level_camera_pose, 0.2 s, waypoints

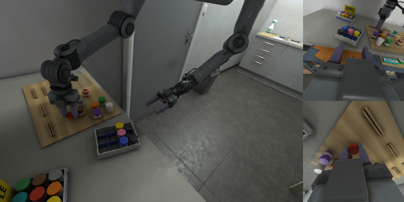R -292 482 437, 0 100 0, -100 0 -9, 33. L 70 448 497, -74 21 -64, -66 0 75, 60. Base. Camera 527, 9 63 77, 99 -14 0
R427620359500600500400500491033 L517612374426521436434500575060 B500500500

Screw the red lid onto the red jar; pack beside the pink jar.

R427615364500600500402500480000 L518612374426521436434500575060
